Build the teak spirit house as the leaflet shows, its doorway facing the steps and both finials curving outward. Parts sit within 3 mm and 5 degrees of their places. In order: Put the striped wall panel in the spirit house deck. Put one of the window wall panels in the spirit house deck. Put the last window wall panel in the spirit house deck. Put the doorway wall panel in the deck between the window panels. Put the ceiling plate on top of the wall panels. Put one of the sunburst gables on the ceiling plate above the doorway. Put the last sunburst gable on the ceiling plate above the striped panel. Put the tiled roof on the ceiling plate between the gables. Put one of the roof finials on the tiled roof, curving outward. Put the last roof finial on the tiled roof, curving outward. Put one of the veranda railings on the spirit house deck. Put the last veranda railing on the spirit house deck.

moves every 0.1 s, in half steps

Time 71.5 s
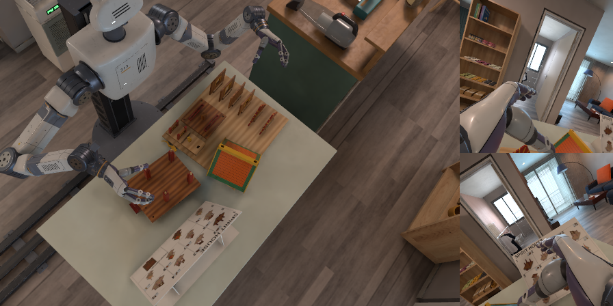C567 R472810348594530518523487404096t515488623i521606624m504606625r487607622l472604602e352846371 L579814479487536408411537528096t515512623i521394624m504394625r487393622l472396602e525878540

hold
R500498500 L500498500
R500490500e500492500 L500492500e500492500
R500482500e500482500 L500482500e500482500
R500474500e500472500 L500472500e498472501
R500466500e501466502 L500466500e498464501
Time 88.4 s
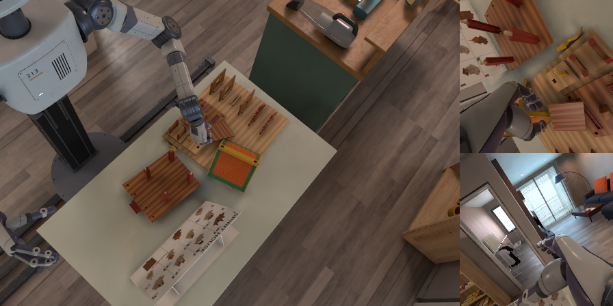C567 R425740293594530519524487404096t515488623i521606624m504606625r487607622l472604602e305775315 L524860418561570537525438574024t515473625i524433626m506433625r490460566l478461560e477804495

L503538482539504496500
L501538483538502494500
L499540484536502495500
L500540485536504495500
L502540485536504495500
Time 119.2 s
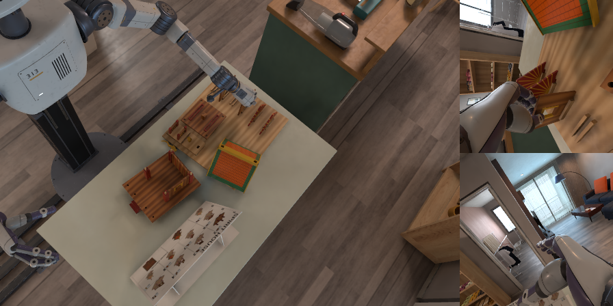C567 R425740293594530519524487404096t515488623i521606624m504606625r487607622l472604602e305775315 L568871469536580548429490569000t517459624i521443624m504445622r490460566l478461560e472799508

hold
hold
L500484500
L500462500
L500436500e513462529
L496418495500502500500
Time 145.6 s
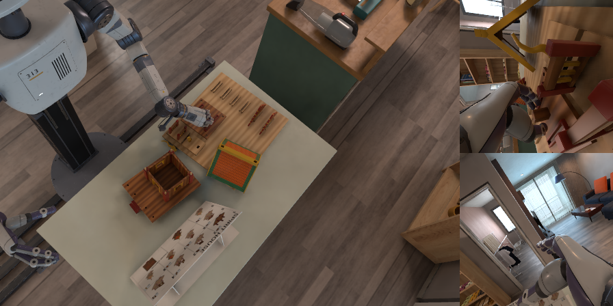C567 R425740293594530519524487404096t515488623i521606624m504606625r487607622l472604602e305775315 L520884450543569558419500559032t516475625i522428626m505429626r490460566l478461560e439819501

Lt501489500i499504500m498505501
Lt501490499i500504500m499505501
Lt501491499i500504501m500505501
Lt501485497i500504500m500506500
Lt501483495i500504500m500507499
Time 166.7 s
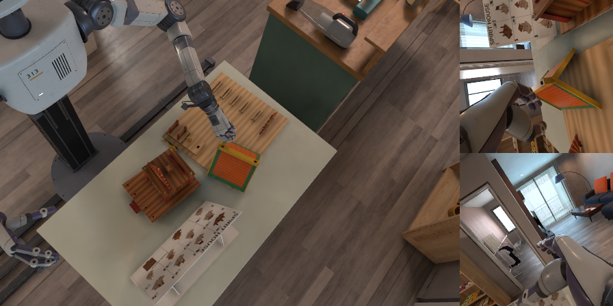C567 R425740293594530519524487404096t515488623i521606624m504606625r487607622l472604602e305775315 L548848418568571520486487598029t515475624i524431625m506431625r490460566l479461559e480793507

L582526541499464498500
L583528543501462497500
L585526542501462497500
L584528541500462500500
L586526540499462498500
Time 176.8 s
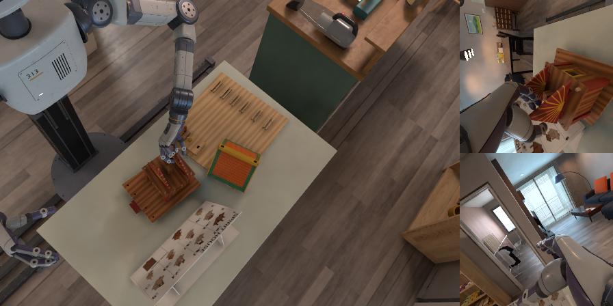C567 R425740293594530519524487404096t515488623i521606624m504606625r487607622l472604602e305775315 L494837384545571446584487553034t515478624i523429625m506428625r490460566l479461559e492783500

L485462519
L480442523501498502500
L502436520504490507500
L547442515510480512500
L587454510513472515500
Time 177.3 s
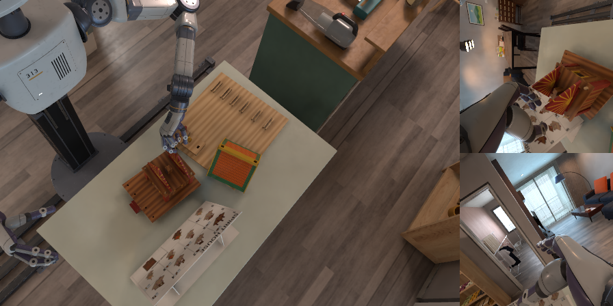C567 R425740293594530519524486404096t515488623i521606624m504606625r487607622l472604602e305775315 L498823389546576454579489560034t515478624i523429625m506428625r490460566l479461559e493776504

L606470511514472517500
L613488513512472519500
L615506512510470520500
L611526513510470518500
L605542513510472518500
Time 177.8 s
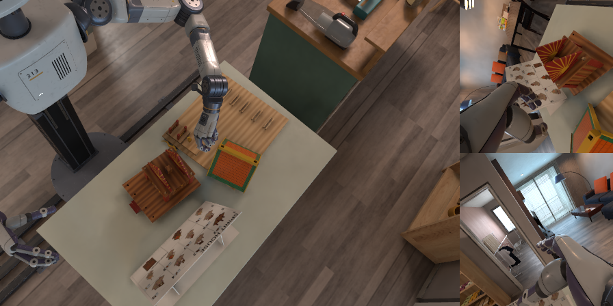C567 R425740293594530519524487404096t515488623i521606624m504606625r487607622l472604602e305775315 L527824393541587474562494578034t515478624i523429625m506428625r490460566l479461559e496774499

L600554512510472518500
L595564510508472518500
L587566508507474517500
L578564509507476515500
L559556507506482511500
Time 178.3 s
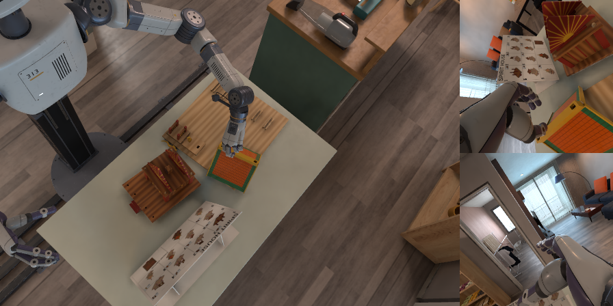C567 R425740293594530519524487404096t515488623i521606624m504606625r487607622l472604602e305775315 L549840396531595488544497590034t515478624i523429625m506428625r490460566l479461559e499781486

L537544503504490505500
L517528501503496501500
L507512502
hold
hold
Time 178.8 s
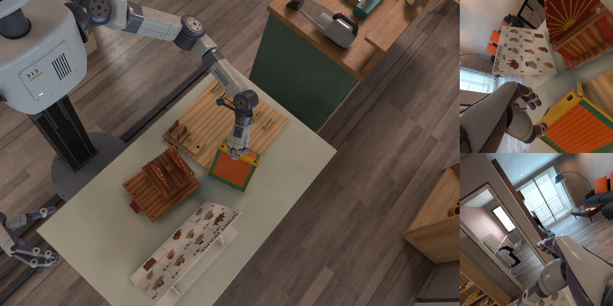C567 R425740293594530519524487404096t515488623i521606624m504606625r487607622l472604602e305775315 L553845396529595490541496591034t515478624i523429625m506428625r490460566l479461559e499784481

hold
L502516499
L504530499
L505540496500498500500
L507540496
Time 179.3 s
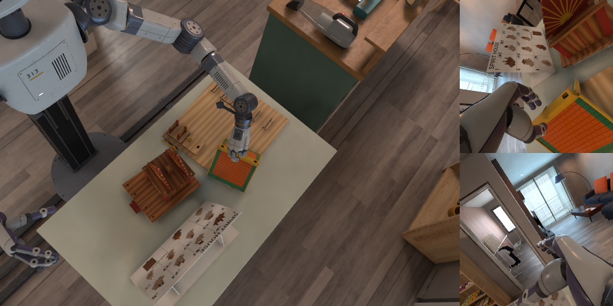C567 R425740293594530519524487404096t515488623i521606624m504606625r487607622l472604602e305775315 L554852396529595491540496591034t515478624i523429625m506428625r490460566l479461559e498786479

L506538498
L504532499
L502518499
hold
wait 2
Lt501486500i498506500m498507501
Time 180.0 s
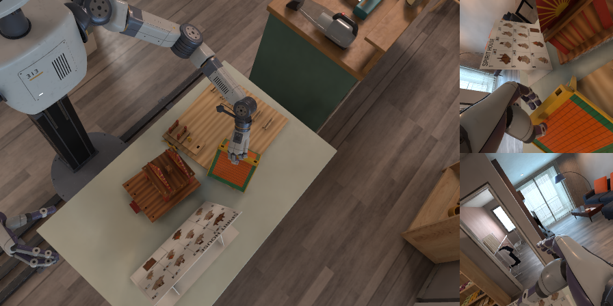C567 R425740293594530519524487404096t515488623i521606624m504606625r487607622l472604602e305775315 L555857396530595491540496591034t515478624i523429625m506428625r490460566l479461559e497788475

Lt500487501i499506501
Lt501486500i499506500m498507501
Li499506500m499508500
Lt501488497i499506500m500508499
Lt501484495i499506500m500509499
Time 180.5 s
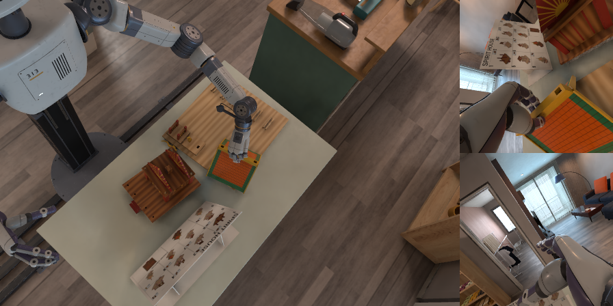C567 R425740293594530519524487404096t515488623i521606624m504606625r487607622l472604602e305775315 L555857396530595491540496591013t516465625i521437626m503437627r490460566l479461559e497788476

Lt501479493i500506500m501509498
Lt501478492i500506499m501510497
Lt501477492i501506500m501510497
Lt500477491i500508499
Lt499477491
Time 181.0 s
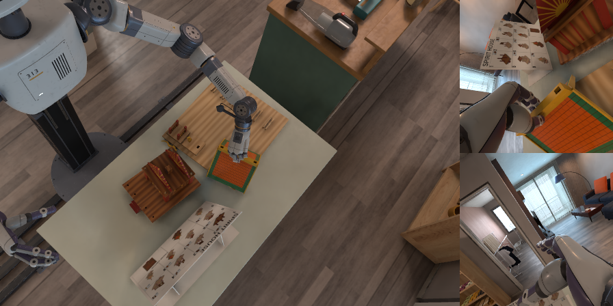C567 R425740293594530519524487404096t515488623i521606624m504606625r487607622l472604602e305775315 L555857396530595491540497591011t516462625i523436628m504437629r490460566l479461559e497788476

hold
L502500499
L502486499
L502466499500498500500e509480516
L502436499500490500500
L497412499500482500500
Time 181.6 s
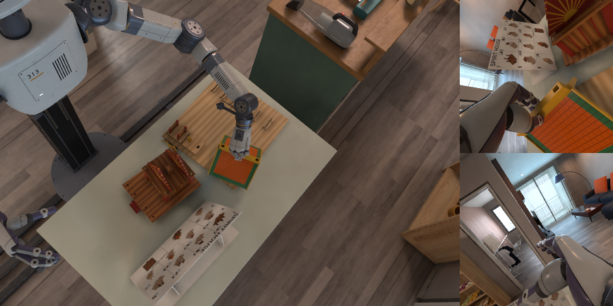C567 R425740293594530519524487404096t515488623i521606624m504606625r487607622l472604602e305775315 L555848396530595492536497593010t515461625i523436628m504436629r490460566l479461559e499785479

L486398494498472501500
L472394490498466501500
L451402484500464500500
L432414477500462500500
L420426473498462501500
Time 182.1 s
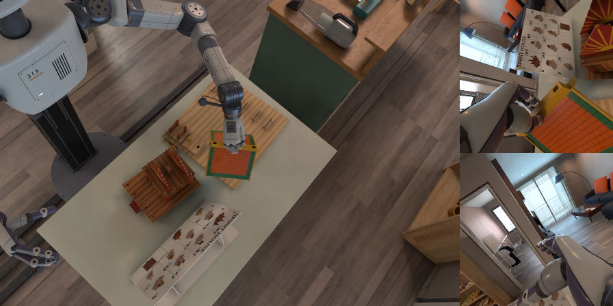C567 R425740293594530519524487404096t515488623i521606624m504606625r487607622l472604602e305775315 L543823392532595501506497600010t515461625i523436628m504436629r490460566l479461559e500775490

L413432471498464501500
L406440469499464503500
L404448467499464503500
L401460466498464501500
L396470464498462501500
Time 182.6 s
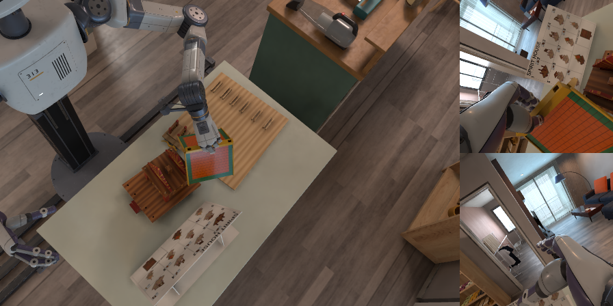C567 R425740293594530519524487404096t515488623i521606624m504606625r487607622l472604602e305775315 L518810385530595509473499596010t515461625i523436628m504436629r490460566l479461559e501776486

L394486464500462500500
L394500464500464500500
L394510464500464500500
L397520465501464502500e480546395
L416536472501466502500e472542412
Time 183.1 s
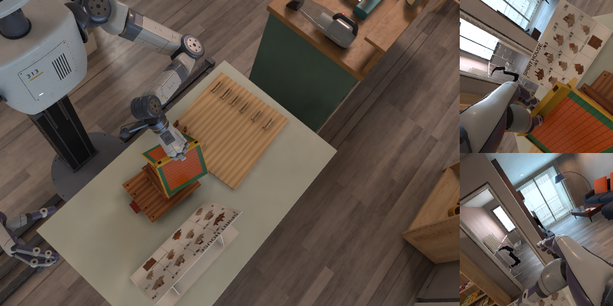C567 R425740293594530519524487404096t515488623i521606624m504606625r487607622l472604602e305775315 L494811377526595517446500584010t515461625i523436628m504436629r490460566l479461559e498788463

L443548480502472499500
L472548490502482499500
L491538497
L499522503500498500500
hold
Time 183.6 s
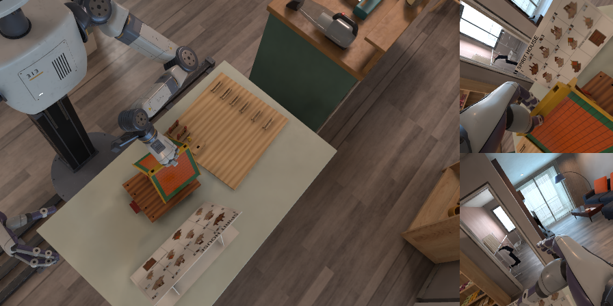C567 R425740293594530519524487404096t515488623i521606624m504606625r487607622l472604602e305775315 L486821374524595521434500575010t515461625i523436628m504436629r490460566l479461559e493795456

hold
hold
L499498498
hold
hold
L499500503497502499500
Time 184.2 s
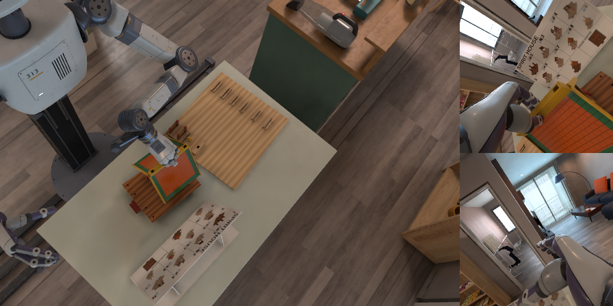C567 R425740293594530519524487404096t515488623i521606624m504606625r487607622l472604602e305775315 L486821374524595520434500575010t515461625i523436628m504436629r490460566l479461559e493795456

L497500503497502497500
L495502504496502495500
L494502502496502495500
L496502501498502494500
L496500501498502494500
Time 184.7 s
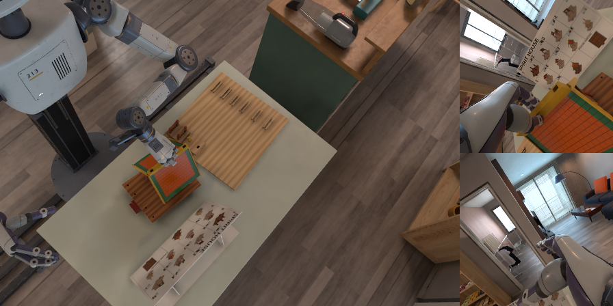C567 R425740293594530519524487404096t515488623i521606624m504606625r487607622l472604602e305775315 L485822375528594517436505576010t515461625i523436628m504436629r490460566l479461559e493795458

L496502501496502495500
L496502501497502497500
hold
hold
hold
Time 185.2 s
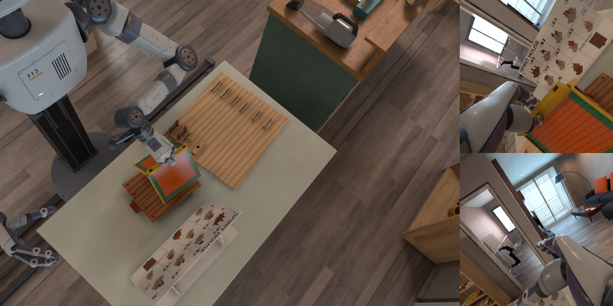C567 R425740293594530519524487404096t515488623i521606624m504606625r487607622l472604602e305775315 L485822375530594515437508577010t515461625i523436628m504436629r490460566l479461559e493796459

hold
L500500500499498498500
L501504502499498496500
L500508500
L500510500
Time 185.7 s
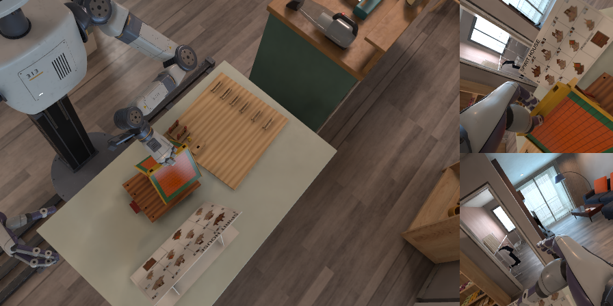C567 R425740293594530519524487404096t515488623i521606624m504606625r487607622l472604602e305775315 L485824375532594515436509577010t515461625i523436628m504436629r490460566l479461559e492796459

L498510501
L498508501
L500504500
hold
hold
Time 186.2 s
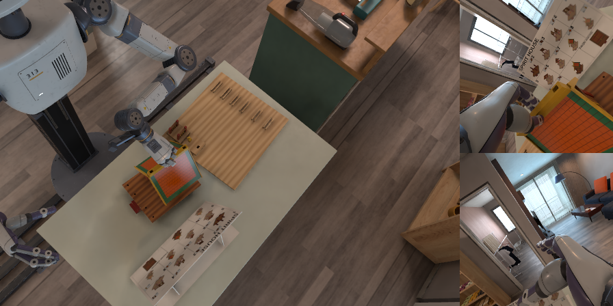C567 R425740293594530519524487404096t515488623i521606624m504606625r487607622l472604602e305775315 L485825375532594515436509577010t515461625i523436628m504436629r490460566l479461559e492797460

Lt497499499i499508498m501511496
L498500501t499500499i500504499m500505498
Lt500499500i500499500m500499500
L498498501t501499499i499495500m499495500
L497486499t501501500i499494500m499494500
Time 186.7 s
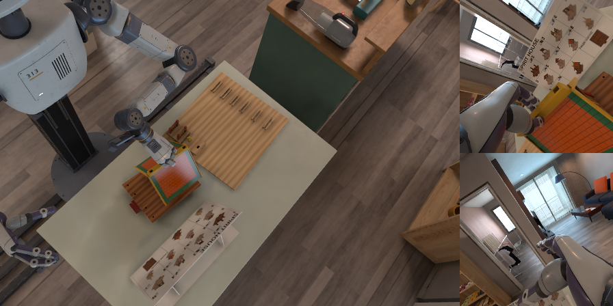C567 R425740293594530519524487404096t515488623i521606624m504606625r487607622l472604602e305775315 L485825375532594515436509577014t515464625i522435628m504434629r490460566l479461559e492797460

L495472497t500511499i499487499m500490498
L492454496498500501500t500515500i501491498m502492498
L495438497497500503500t500511500i501496498m502496498e514480479
L513426500493500511500i502502498m502501498e522472497
L535428506487498519500i501503499
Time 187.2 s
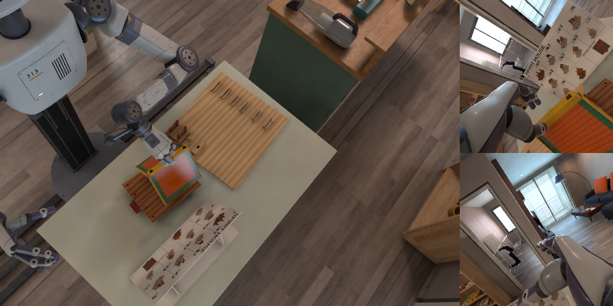C567 R425740293594530519524487404096t515488623i521606624m504606625r487607622l472604602e305775315 L485812374529595512436509576036t515477625i523426626m505427626r490460566l479461559e495793456

L554464510486498521500m501502499
L561502512487498519500
L552516511490500514500i500501500
L535514506492500509500
L517508501
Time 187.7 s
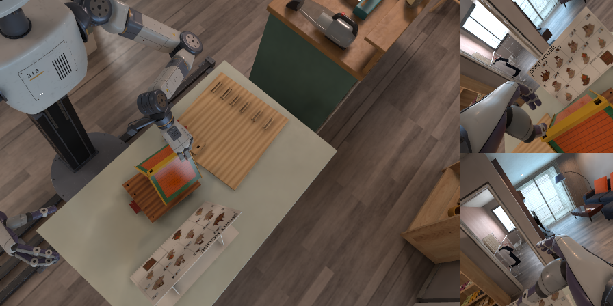C567 R425740293594530519524486404096t515488623i521606624m504606625r487607622l472604602e305775315 L497810376514599503434507575034t515478625i523428625m506428625r490460566l479461559e497790469

hold
hold
hold
hold
Lt500503500i500495501m500504498
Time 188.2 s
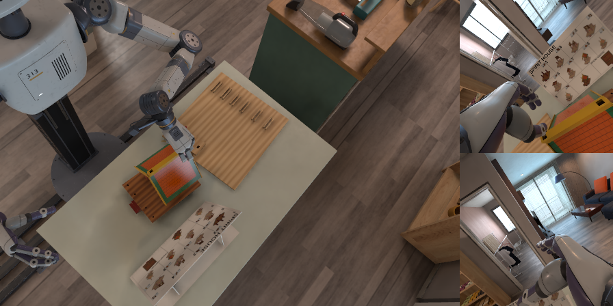C567 R425740293594530519524487404096t515488623i521606624m504606625r487607622l472604602e305775315 L497810376514599502434508575034t515478625i523429625m506428625r490460566l479461559e497790470

Lt500514501i498484502m499517487
Lt500526500i496475500m499526469
Lt500529498i495473497m500523460
Lt501521497i494482496m501510468
Lt500511498m501502481
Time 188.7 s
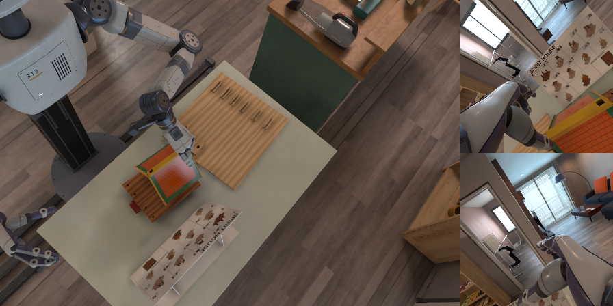C567 R425740293594530519524487404096t515488623i521606624m504606625r487607622l472604602e305775315 L497810376514599502434508575066t515508624i518397624m506457584r490460566l479461559e497790470

Lm500500491
Lt500501500i499499500m500500495
hold
hold
hold
L503484503497500505500t500491502i500515502
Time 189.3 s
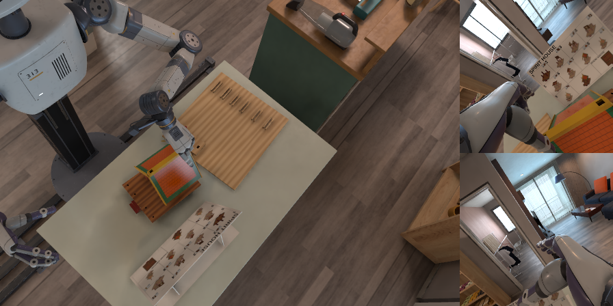C567 R425740293594530519524487404096t515488623i521606624m504606625r487607622l472604602e305775315 L497810376514599502434508575072t515512623i515394624m506457574r490460566l479461559e497790470

L506472506494500508500t500487502i500518502
L519474519488500514500t500486501i500515501
L529492533484498522500i500511500
L543526549481498525500i500511500
L550558560481498525500i500511500
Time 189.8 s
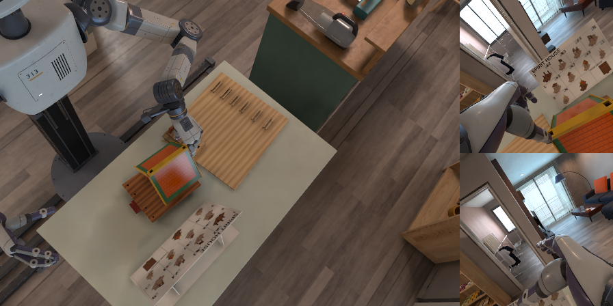C567 R425740293594530519524487404096t515488623i521606624m504606625r487607622l472604602e305775315 L502808382499600491432506573043t515495626i515418626m506457574r490460566l479461559e496788483

L551578563482498522500t500498498i500512500e469476615
L547584563484498522500t500492499i500512500
L538586561483498520500t500489500i500511500
L533588563483500520500t500489500i500506500
L523588566481500521500t500489500i500504500
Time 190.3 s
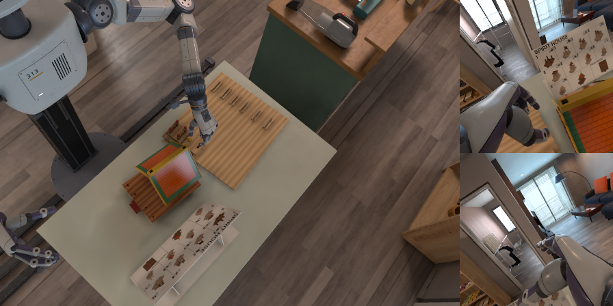C567 R425740293594530519524487404096t515488623i521606624m504606625r487607622l472604602e305775315 L513830398480595476431503572025t515486625i516434626m506457574r490460566l479461559e488781508

L516588570481498521500t500489500
L508590573483498520500t500489500
L501586571483498520500t500497499i500505498r500500499e478492530
L497586570483498520500t501488497i502514495m500500498r500500497l500500498e460526525
L493586569485498519500t500496499i500503499m500499500r500500499l500501500e437562520
